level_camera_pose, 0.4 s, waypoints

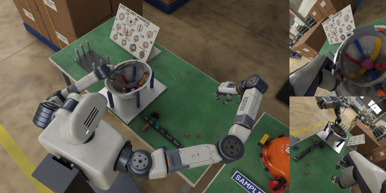R 389 1019 673, 0 100 0, -79 0 62, 11, tips 15 28 125, 16 65 125, 6 44 74, -10 41 66, -22 39 59. L -203 1159 929, 1 100 4, 0 4 -100, 4, tips 16 -34 124, 16 -60 125, 7 -45 63, -10 -43 56, -22 -42 51. Base. Camera 2113, 0 83 56, 100 0 0
R597755418500600500421500562011t500500500i500500500m500500500r500500500l500500500 L449790482501600504500504400004t500500500i500500500m500500500r500500500l500500500 B500500500

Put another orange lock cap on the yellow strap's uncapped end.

R597755418500600499421500562012i500501500 L449790482501600504500504400007t499502500i500497500m500501501 B500501500
